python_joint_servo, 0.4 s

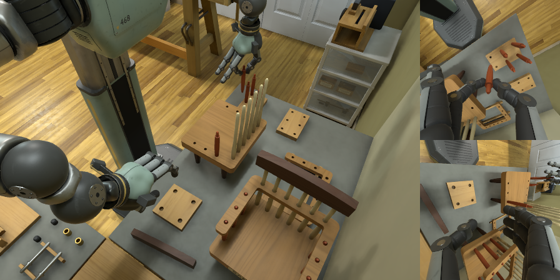R joints 106 84 -107 112 -67 35 34, 427 -318 262, 0 64 -77, 0 77 64, 46, tips 0 -32 145, 23 32 146, 0 32 146, -23 31 146. L joints 114 44 -117 136 -71 5 52, 377 193 213, 0 0 -100, 59 80 0, 8, tips 0 12 144, 23 -89 140, 0 -14 146, -23 -89 140. Torso joints 812. Base. Camera 694 -522 823, -33 52 -79, 84 54 0
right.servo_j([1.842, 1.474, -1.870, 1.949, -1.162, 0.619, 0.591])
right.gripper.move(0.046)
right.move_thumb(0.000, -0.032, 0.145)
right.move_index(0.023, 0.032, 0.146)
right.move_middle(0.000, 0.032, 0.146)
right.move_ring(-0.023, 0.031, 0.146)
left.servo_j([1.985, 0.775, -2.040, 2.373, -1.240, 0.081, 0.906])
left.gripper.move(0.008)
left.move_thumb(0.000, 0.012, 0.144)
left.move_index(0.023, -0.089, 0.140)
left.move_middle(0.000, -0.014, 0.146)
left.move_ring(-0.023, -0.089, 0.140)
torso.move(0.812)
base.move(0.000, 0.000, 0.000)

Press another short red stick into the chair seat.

right.servo_j([1.842, 1.472, -1.870, 1.945, -1.162, 0.620, 0.590])
right.gripper.move(0.047)
right.move_middle(0.000, 0.031, 0.146)
left.servo_j([2.091, 0.590, -1.971, 2.323, -1.207, 0.243, 1.172])
left.gripper.move(0.000)
left.move_thumb(0.000, -0.001, 0.138)
left.move_index(0.023, -0.088, 0.140)
left.move_middle(0.000, 0.007, 0.135)
left.move_ring(-0.023, -0.088, 0.140)
